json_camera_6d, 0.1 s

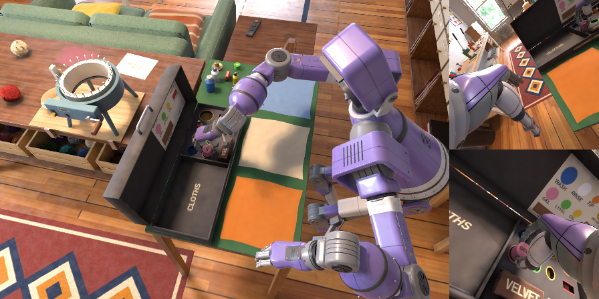R -69 -2 1240, 5 54 84, -97 -17 16, 31, tips 15 22 124, 24 67 125, 6 68 125, -11 43 56. L 155 295 859, 4 54 84, 98 13 -13, 96, tips 15 12 123, 21 -106 124, 4 -106 125, -13 -107 122. Base. Camera 1096, -4 -54 -84
{"right": {"position": [-0.069, -0.002, 1.240], "rotation": [-0.229, 0.825, -0.517, -0.972, -0.169, 0.162], "gripper": 0.031, "thumb": [0.015, 0.022, 0.124], "index": [0.024, 0.067, 0.125], "middle": [0.006, 0.068, 0.125], "ring": [-0.011, 0.043, 0.056]}, "left": {"position": [0.155, 0.295, 0.859], "rotation": [0.178, -0.831, 0.526, 0.983, 0.127, -0.132], "gripper": 0.096, "thumb": [0.015, 0.012, 0.123], "index": [0.021, -0.106, 0.124], "middle": [0.004, -0.106, 0.125], "ring": [-0.013, -0.107, 0.122]}, "base": [0.000, 0.000, 0.000]}

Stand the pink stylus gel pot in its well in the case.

{"right": {"position": [-0.068, 0.001, 1.243], "rotation": [-0.229, 0.825, -0.517, -0.972, -0.169, 0.162], "gripper": 0.016, "thumb": [0.016, 0.036, 0.121], "index": [0.023, 0.059, 0.123], "middle": [0.006, 0.062, 0.123], "ring": [-0.011, 0.043, 0.055]}, "left": {"position": [0.155, 0.295, 0.859], "rotation": [0.178, -0.831, 0.526, 0.983, 0.127, -0.132], "gripper": 0.096, "thumb": [0.015, 0.012, 0.123], "index": [0.021, -0.106, 0.124], "middle": [0.004, -0.106, 0.125], "ring": [-0.013, -0.107, 0.122]}, "base": [0.000, 0.000, 0.000]}
